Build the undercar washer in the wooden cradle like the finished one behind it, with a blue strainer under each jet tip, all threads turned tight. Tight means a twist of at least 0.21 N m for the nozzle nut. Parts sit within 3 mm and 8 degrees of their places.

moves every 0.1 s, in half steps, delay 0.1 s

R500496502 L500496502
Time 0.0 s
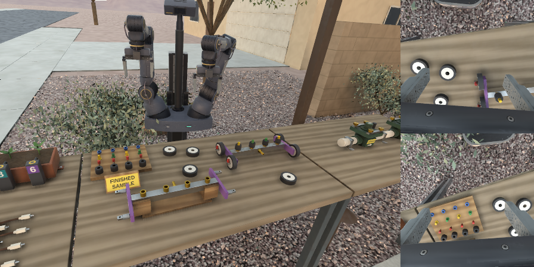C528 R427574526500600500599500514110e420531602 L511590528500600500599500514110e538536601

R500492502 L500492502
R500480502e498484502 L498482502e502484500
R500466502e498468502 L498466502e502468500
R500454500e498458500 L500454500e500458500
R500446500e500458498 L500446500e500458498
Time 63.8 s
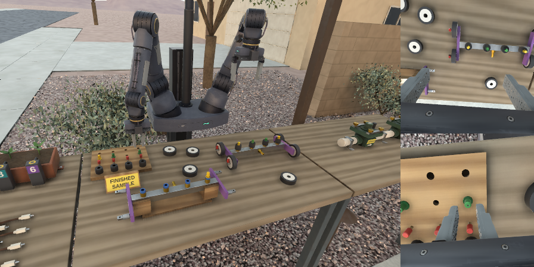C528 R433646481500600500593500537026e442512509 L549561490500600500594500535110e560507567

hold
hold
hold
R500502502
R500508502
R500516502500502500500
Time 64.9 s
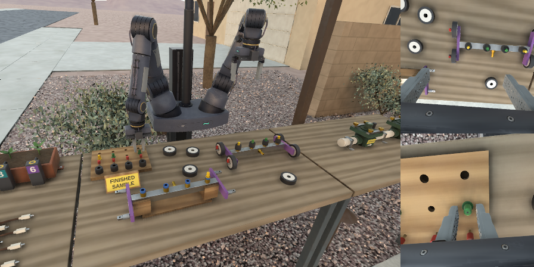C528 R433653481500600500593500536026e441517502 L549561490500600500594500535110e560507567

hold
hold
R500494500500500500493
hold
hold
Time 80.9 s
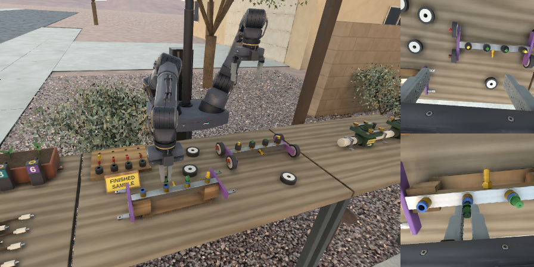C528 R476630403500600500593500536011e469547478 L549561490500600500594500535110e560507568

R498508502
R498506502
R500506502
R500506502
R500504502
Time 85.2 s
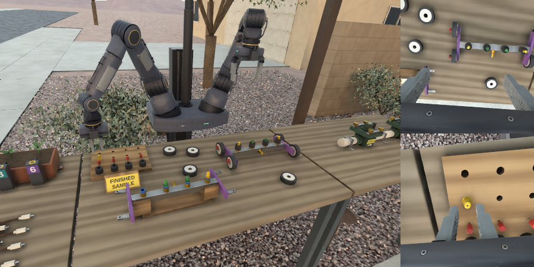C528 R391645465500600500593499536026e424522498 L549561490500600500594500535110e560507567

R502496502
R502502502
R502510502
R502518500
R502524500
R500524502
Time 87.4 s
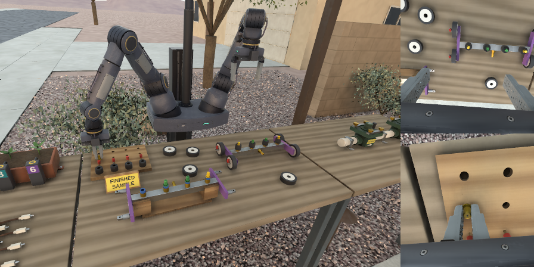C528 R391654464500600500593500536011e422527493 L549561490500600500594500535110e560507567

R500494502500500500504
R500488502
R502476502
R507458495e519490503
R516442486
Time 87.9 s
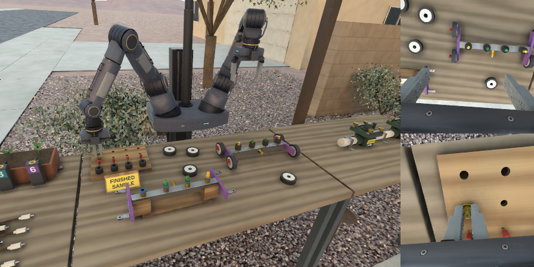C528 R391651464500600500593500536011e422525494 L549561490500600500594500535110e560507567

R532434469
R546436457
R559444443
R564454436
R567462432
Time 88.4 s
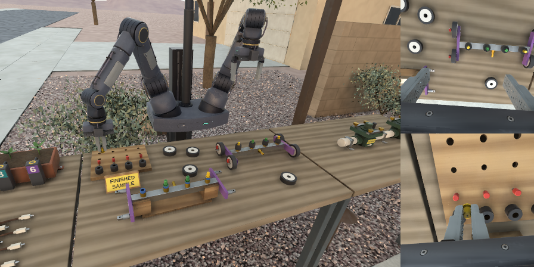C528 R403636452500600500593500536011e432519499 L549561490500600500593500535110e560507567

R569466432
R573470429
R571476431e548530465
R571480431
R572480427
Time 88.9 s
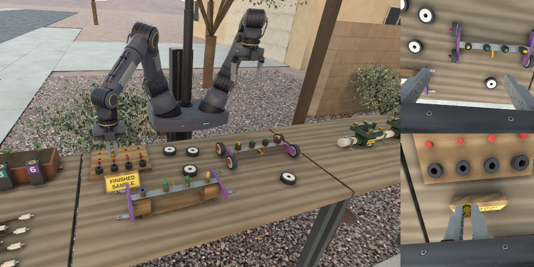C528 R422628433500600500593500536011e444522494 L549561490500600500593500535110e560507567

R570482427
R571486429
R573488429
R572490427
R565494432
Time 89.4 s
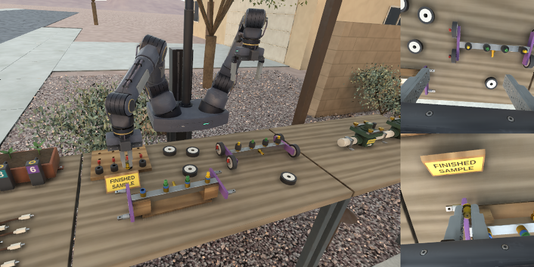C528 R442625412500600500593500536011e454533485 L549561490500600500594500535110e560507567

R562500437
R553504448
R541508460
R527506474
R514504486
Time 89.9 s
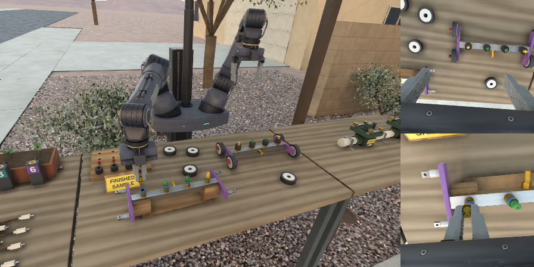C528 R456627397500600500593500536011e458549475 L549561490500600500593500535110e560507568

R505500495
R502498500
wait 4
R498496502
hold
hold
hold
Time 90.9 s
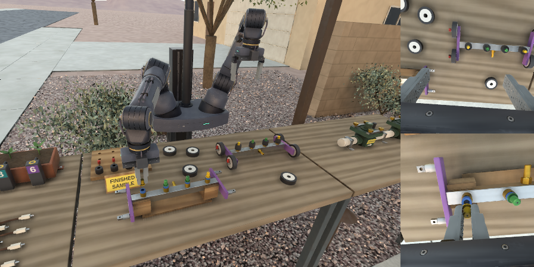C528 R457628396500600500593500536011e458552473 L549561490500600500593500535110e560507568

R500500502
R500504502
R500508502
R498508502
R499506504
R501506504
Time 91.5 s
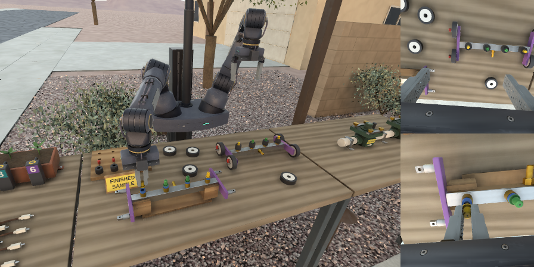C528 R457630396500600500593500536011e458553473 L549561490500600500594500535110e560507568

R502506502
R500508502500500502500
R498508502
R500506502
R500506502
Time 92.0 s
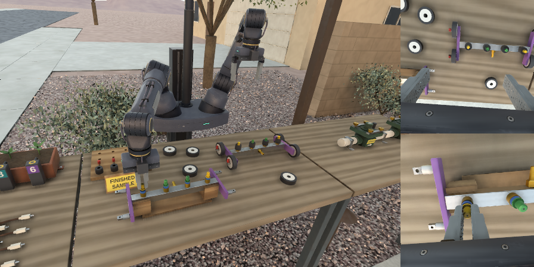C528 R457633396500600500593500536011e459554473 L549561490500600500594500535110e560507568

hold
hold
R500498502500500500511
hold
hold
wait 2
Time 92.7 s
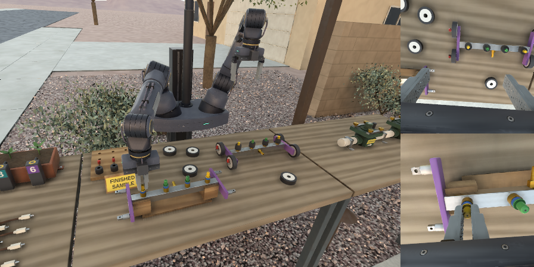C528 R457634396500600500593500536016e459554472 L549561490500600500594500535110e560507568

hold
hold
R499488504
R499480506500498500524
R495470523500494500500e510476513
R490464542500490500500e514450530
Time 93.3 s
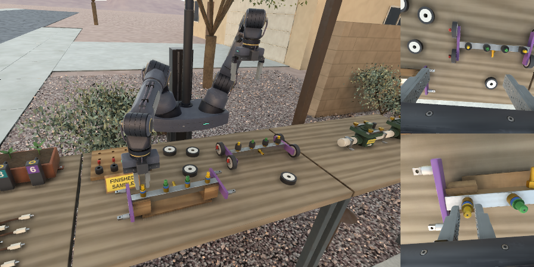C528 R457632396500600500593500537022e459553473 L549561490500600500594500535110e560507568

R483466567498486500500
R478482588500482500500
R476494600500478500500
R476504600500478500500
R476510600502476502500
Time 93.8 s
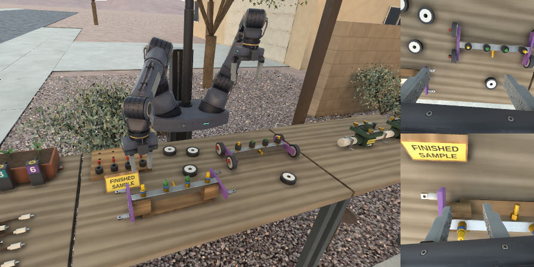C528 R453627415500600499586500550046e459532486 L549561490500600500594500535110e560507568

R476514600502476502500
R476518600502478500500
R474524601502478500500e480474531
R477532592500478500500
R481538581500480500500
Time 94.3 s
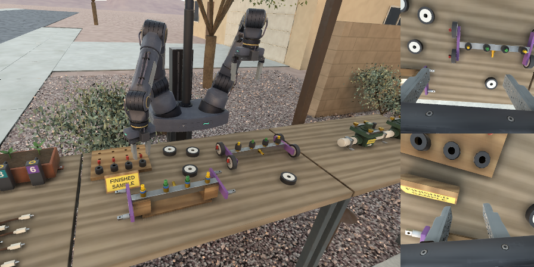C528 R446633442500600500573500568046e452518500 L549561490500600500593500535110e560507567

R485538563502484502500
R490536544502488502500
R494530527500492500500
R496520517500496500500
R499508508500498500500
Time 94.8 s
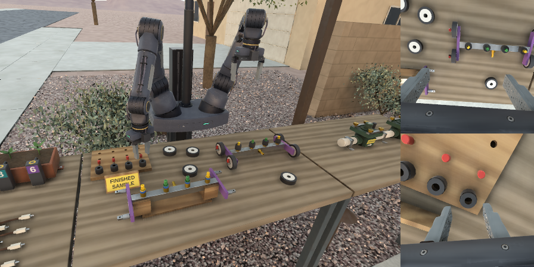C528 R442643457500600500563500578046e448517501 L549561490500600500594500535110e560507567

hold
hold
R500502500
R500512500
R500522500
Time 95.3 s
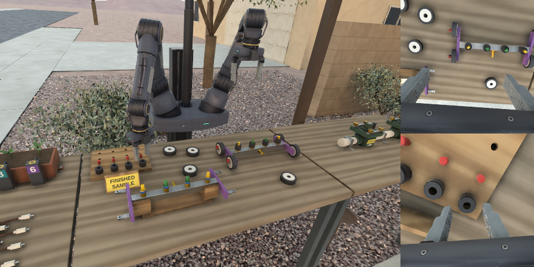C528 R442646458500600500562500578046e448518500 L549561490500600500594500535110e560507567

R500528500
R500528502
R501524504
R500516502
R500508502
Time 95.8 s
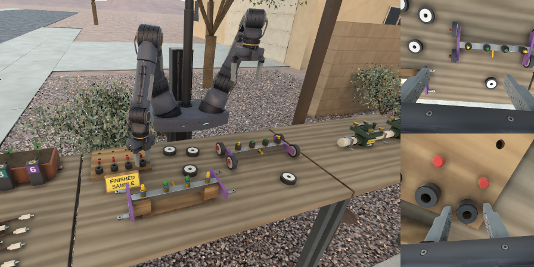C528 R442654458500600500562500578046e449523494 L549561490500600500594500535110e560507567

hold
hold
R500496500500500500460
R500496500500500500460
R500496502500500500460
hold
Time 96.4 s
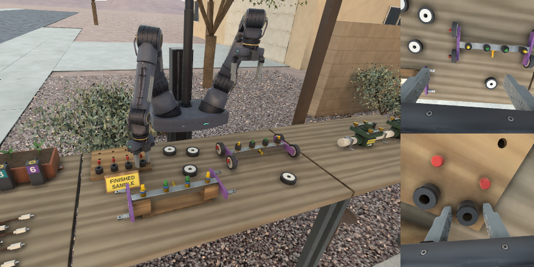C528 R442655457500600500562500578046e449524493 L549561490500600500594500535110e560507567

hold
R498496502500500500468
hold
R500488502
R502476500500498500500
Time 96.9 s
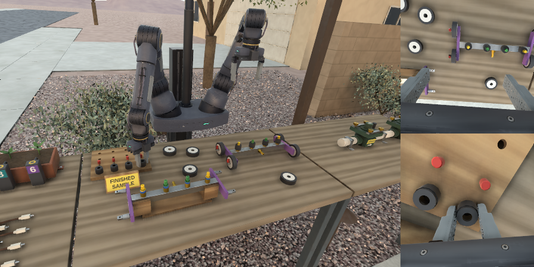C528 R442655457500600500562500578031e448524493 L549561490500600500594500535110e560507567

R510456497500492500500
R521440491500486500500
R538432480500480500500e522482523
R554430470500472500500
R568440464500468500500
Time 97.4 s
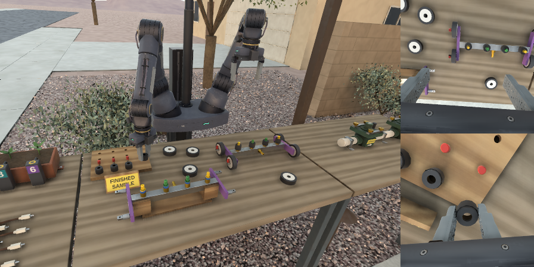C528 R447643455500600500554500584031e450518500 L549561490500600500594500535110e560507567

R577450459500468500500
R583458456500468500500
R585464456500468500500
R587470455500466500500
R586474453498466498500
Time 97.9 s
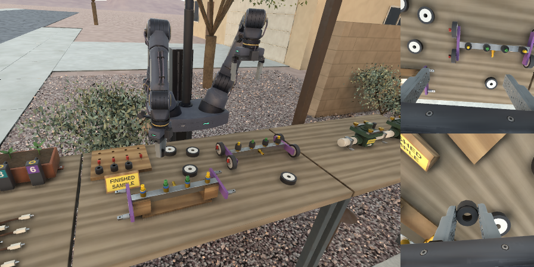C528 R468630443499600501526499596031e457518501 L549561490500600500593500535110e560507567

R584478454498468498500
R586480453500468500500
R586484453500468500500e549550465
R588488453500468498500e551556462
R585492456500470498500
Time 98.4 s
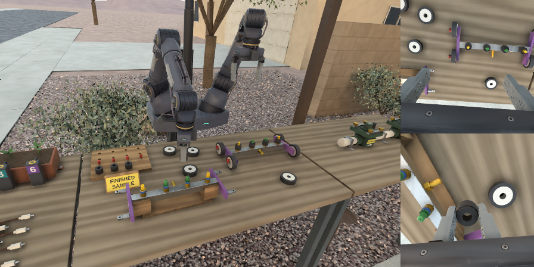C528 R491625430499600501495499600031e467527494 L549561490500600500593500535110e560507567

R573496459498472500500
R562502467498478498500
R549506475500484498500
R532508483500490500500
R519506491498496500500
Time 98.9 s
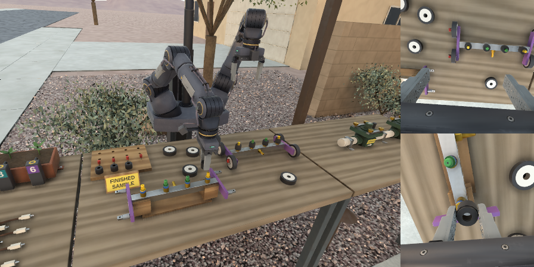C528 R511626419500600501472499596031e477541486 L549561490500600500593500535110e560507568

R508500497
hold
hold
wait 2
R498498500
R498504500
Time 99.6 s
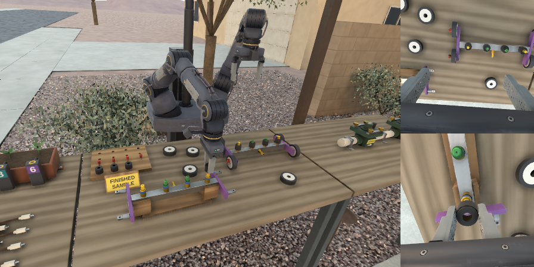C528 R513627418500600500470500595031e479544485 L549561490500600500594500535110e560507568

R498508500
R498508500
R498506500500498498500
R498508502
R498508502500500500500
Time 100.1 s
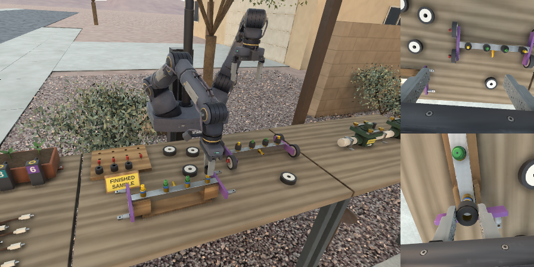C528 R513630417500600500469500595031e479545484 L549561490500600500594500535110e560507568

R498508502
R498508502
R498508502
R500508502
R500508502
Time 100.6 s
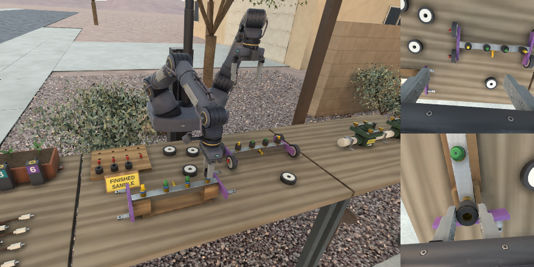C528 R513633418500600500470500595031e479546484 L549561490500600500594500535110e560507568

R500508500
R498508500
R498506502
R498506502
R500504502
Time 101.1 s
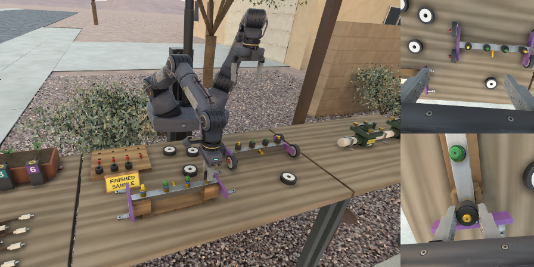C528 R513636418500600500469500595031e479547483 L549561490500600500594500535110e560507568

R500502502
hold
hold
R500500502500546500500
R500500502500594500500
R500500502500612500500
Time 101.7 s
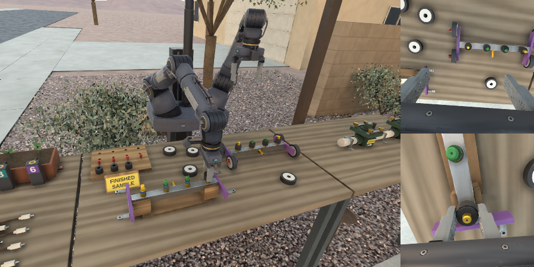C528 R513636418500600500482500598031e480548483 L549561490500600500594500535110e560507568

R500500502500612500500e525518506
R500500500500612500500
R500500500500612500500
R500500500500612500500
R500500500500610500500
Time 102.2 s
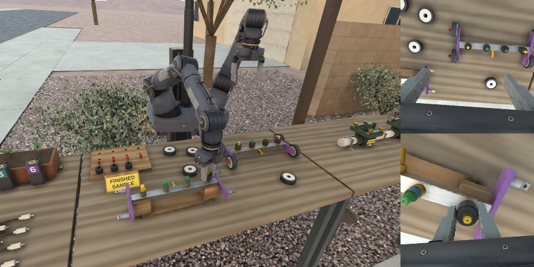C528 R513637418500600501576500565031e485549486 L549561490500600500594500535110e560507567

R498500500498610500500e525518506
R498500500498612500500
R498500500500612500500
R498500500500612500500
R498500500500612500500
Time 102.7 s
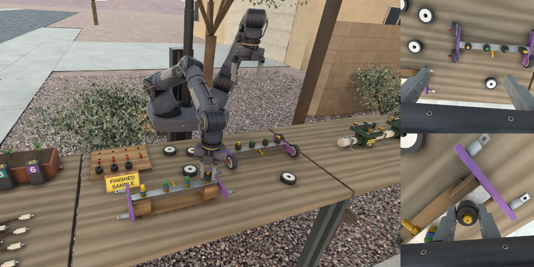C528 R513637418500600500594500466031e490551488 L550561490500600500593500535110e560507567

R498500500500610500500
R498500500500610500500e523526505
R498500500500606500510
R498500500500564500509
hold
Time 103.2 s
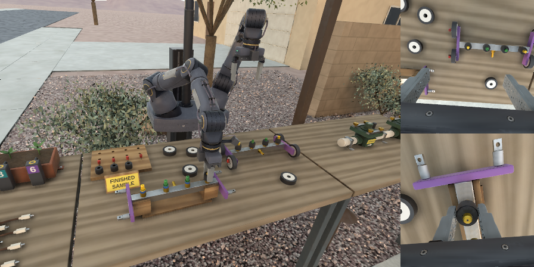C528 R513637418500600500520500402031e495553491 L550561490500600500593500535110e560507567

R498500500500504500500
R498496502500494500500
R498494502500454500500
R498496502500412500500
R498496502500394500500
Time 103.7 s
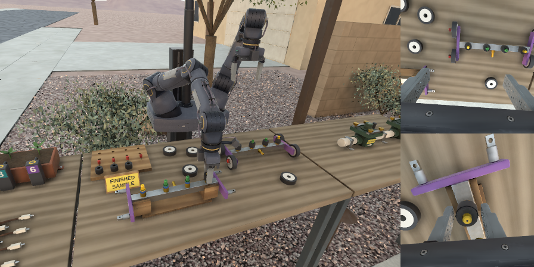C528 R513637418500600500525500403040e494553490 L550561490500600500594500535110e560507568

R500496502500392500500
R498496502500388500500e490504489
R498498502500390500500
R498496502500390500500
R498496500500390498500
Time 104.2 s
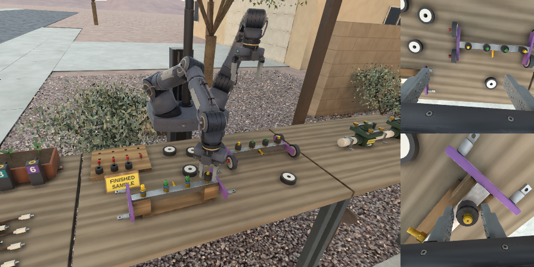C528 R513637418500600500596500472040e490551488 L549561490500600500594500535110e560507568

R498496500500390498500
R498498502500388500500
R500496502500390500500e490510489
R500496502500390500500
R500496502500390500500
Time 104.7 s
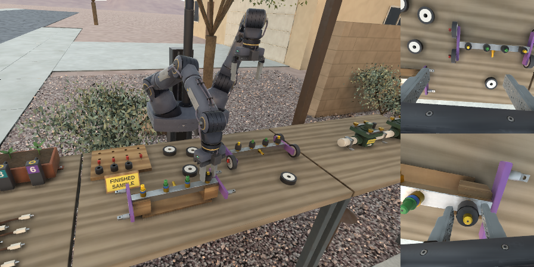C528 R513637417500600500572500569040e485549486 L549561490500600500593500535110e560507568

R498496502498392500500
R498498502498390500500
R498496502500392500500
R498496500500392500500
R498496500500390500500
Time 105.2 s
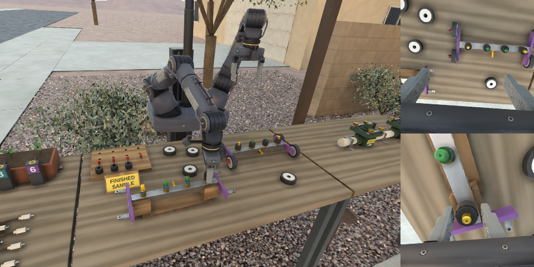C528 R513637418500600500477500597040e480548483 L549561490500600500594500535110e560507568

R500496502500390500500e490514487
R500496502500398500500
R498496502500436500500
R498496502500478498500
R498498502
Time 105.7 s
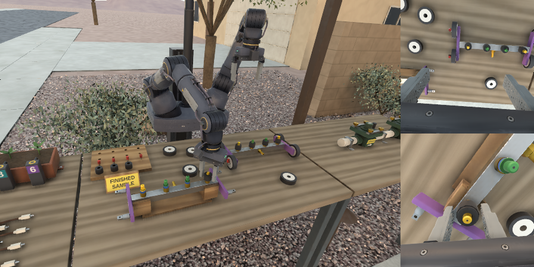C528 R513637418500600500410500543040e476548481 L549561490500600500594500535110e560507568

R498498502500500500460
hold
hold
hold
hold
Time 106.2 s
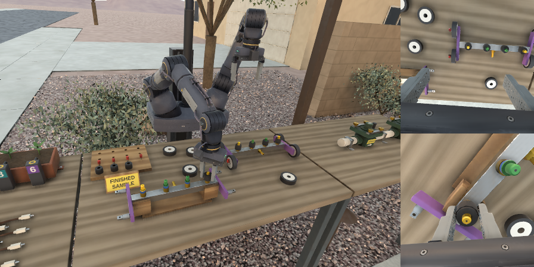C528 R513637418500600500409500541031e475548481 L549561490500600500594500535110e560507568

hold
R500496502500508500500
R500496502500548500500
R500496502500588500500
R500498502500606500500
